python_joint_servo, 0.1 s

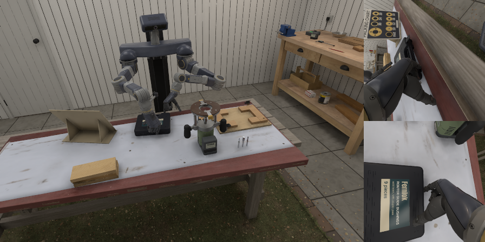R joints 3 89 -76 30 83 -90 -24, 624 -81 45, -33 -35 -88, 54 69 -48, 59, tips 15 -8 124, 23 88 129, 7 43 74, -10 40 66, -22 39 60. L joints 42 69 -82 119 61 -75 -18, 418 60 22, 36 19 -91, -14 98 15, 68, tips 15 8 124, 10 -107 122, 6 -44 74, -10 -41 66, -21 -40 59. Torso joints 412. Base. Camera 1681 13 774, -83 7 -55, 12 99 -6
right.servo_j([0.051, 1.562, -1.322, 0.517, 1.443, -1.563, -0.422])
right.gripper.move(0.059)
right.move_thumb(0.015, -0.008, 0.124)
right.move_index(0.023, 0.088, 0.129)
right.move_middle(0.007, 0.043, 0.074)
right.move_ring(-0.010, 0.040, 0.066)
right.move_little(-0.022, 0.039, 0.060)
left.servo_j([0.737, 1.201, -1.423, 2.077, 1.067, -1.302, -0.321])
left.gripper.move(0.068)
left.move_thumb(0.015, 0.008, 0.124)
left.move_index(0.010, -0.107, 0.122)
left.move_middle(0.006, -0.044, 0.074)
left.move_ring(-0.010, -0.041, 0.066)
left.move_little(-0.021, -0.040, 0.059)
torso.move(0.412)
base.move(0.000, 0.000, 0.000)

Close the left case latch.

right.servo_j([0.005, 1.583, -1.315, 0.408, 1.443, -1.569, -0.496])
right.gripper.move(0.057)
right.move_index(0.023, 0.087, 0.129)
right.move_middle(0.007, 0.044, 0.074)
left.servo_j([0.738, 1.207, -1.408, 2.120, 1.065, -1.335, -0.268])
left.gripper.move(0.070)
left.move_thumb(0.016, 0.008, 0.124)
left.move_index(0.004, -0.109, 0.120)
